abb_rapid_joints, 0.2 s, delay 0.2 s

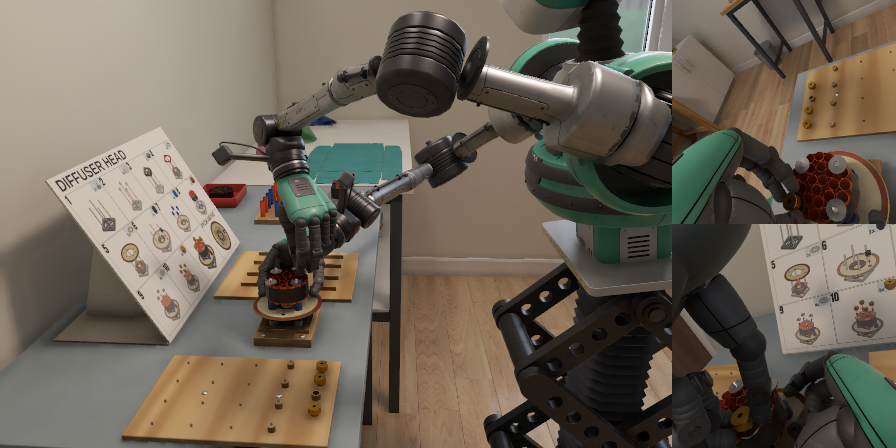R joints 54 34 -71 102 24 -27 103, 526 92 878, 2 86 -50, 100 -2 2, 47, tips 18 4 124, 15 88 125, 6 44 74, -10 40 66, -21 39 59. L joints 119 4 -128 69 120 -104 173, 502 96 929, 0 1 -100, 53 -85 -1, 13, tips 15 -32 125, 23 -60 125, 6 -59 125, -10 -40 66, -21 -39 59. Torso joints 233. Base. Camera 375 928 1296, 8 -94 -34, -100 -8 -2
T_ROB_R: MoveAbsJ [54.2,33.9,-70.5,102.3,24.1,-27.1,102.8], vmax, fine, tool0;
T_ROB_R: g_MoveTo 46.5;
T_ROB_R: Set_thumb [17.6,4.4,123.5];
T_ROB_R: Set_index [15.2,88.3,125.4];
T_ROB_R: Set_middle [6.2,43.6,74.0];
T_ROB_R: Set_ring [-9.5,39.8,66.2];
T_ROB_R: Set_little [-21.3,39.3,59.3];
T_ROB_L: MoveAbsJ [118.8,4.2,-128.3,69.2,120.5,-103.8,172.6], vmax, fine, tool0;
T_ROB_L: g_MoveTo 13.1;
T_ROB_L: Set_thumb [14.6,-31.6,124.8];
T_ROB_L: Set_index [23.4,-60.1,125.1];
T_ROB_L: Set_middle [6.4,-59.2,125.2];
T_ROB_L: Set_ring [-9.7,-40.3,65.9];
T_ROB_L: Set_little [-21.2,-39.0,59.2];
Set_torso [233.0];
Set_base [0.0,0.0,0.0];

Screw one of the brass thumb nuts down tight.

T_ROB_R: MoveAbsJ [54.3,33.9,-70.9,102.0,24.5,-27.3,102.7], vmax, fine, tool0;
T_ROB_R: g_MoveTo 45.0;
T_ROB_R: Set_thumb [16.8,5.6,124.5];
T_ROB_R: Set_index [13.0,87.3,125.3];
T_ROB_R: Set_middle [6.2,43.6,74.1];
T_ROB_R: Set_ring [-9.5,39.8,66.1];
T_ROB_R: Set_little [-21.1,39.3,58.9];
T_ROB_L: MoveAbsJ [124.2,-1.8,-140.9,66.1,135.7,-98.9,172.6], vmax, fine, tool0;
T_ROB_L: g_MoveTo 0.0;
T_ROB_L: Set_thumb [16.4,-47.2,119.4];
T_ROB_L: Set_index [22.4,-55.9,122.9];
T_ROB_L: Set_middle [5.4,-54.5,122.0];
T_ROB_L: Set_ring [-9.7,-40.2,62.0];
T_ROB_L: Set_little [-20.2,-39.0,56.0];
Set_base [0.1,-0.1,0.0];
